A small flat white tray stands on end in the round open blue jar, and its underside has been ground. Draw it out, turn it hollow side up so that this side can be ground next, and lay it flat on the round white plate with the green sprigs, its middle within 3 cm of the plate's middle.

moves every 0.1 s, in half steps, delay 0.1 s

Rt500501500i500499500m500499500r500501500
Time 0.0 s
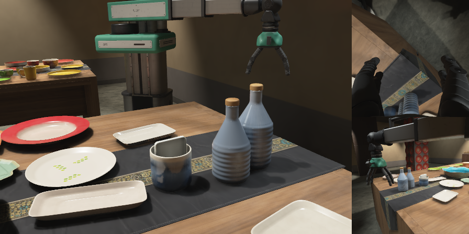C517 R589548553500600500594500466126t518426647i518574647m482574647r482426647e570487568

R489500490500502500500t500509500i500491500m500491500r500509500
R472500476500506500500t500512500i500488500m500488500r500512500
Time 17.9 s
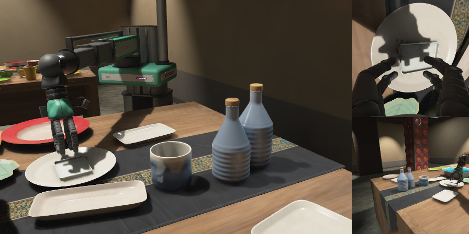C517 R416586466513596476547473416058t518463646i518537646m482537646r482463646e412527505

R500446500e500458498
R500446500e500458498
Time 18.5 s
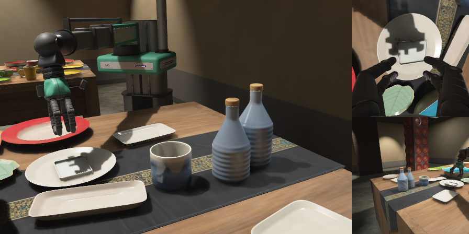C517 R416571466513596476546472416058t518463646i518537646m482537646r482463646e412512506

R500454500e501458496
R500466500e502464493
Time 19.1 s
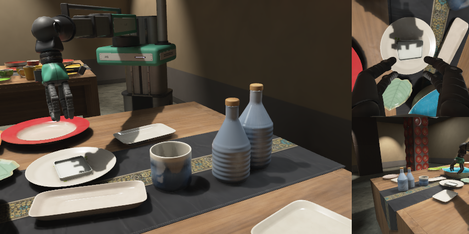C517 R416562466513596477547474416058t518463646i518537646m482537646r482463646e412502505

hold
hold
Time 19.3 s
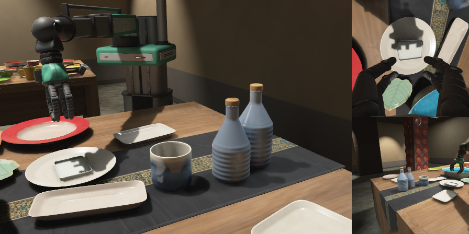C517 R416562466513596477547474416058t518463646i518537646m482537646r482463646e412502505

hold
hold
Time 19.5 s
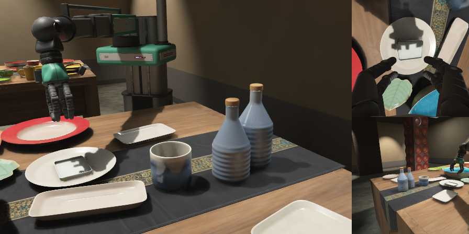C517 R416562466513596477547474416058t518463646i518537646m482537646r482463646e412502505

hold
hold
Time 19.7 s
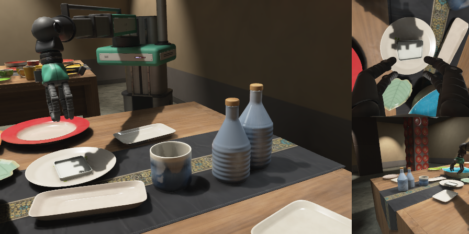C517 R416562466513596477547474416058t518463646i518537646m482537646r482463646e412502505

hold
hold
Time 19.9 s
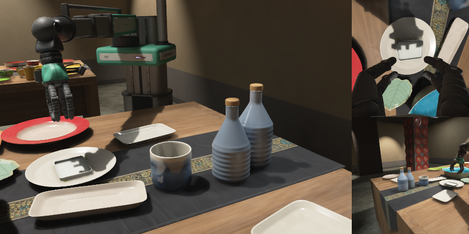C517 R416562466513596477547474416058t518463646i518537646m482537646r482463646e412502505

done
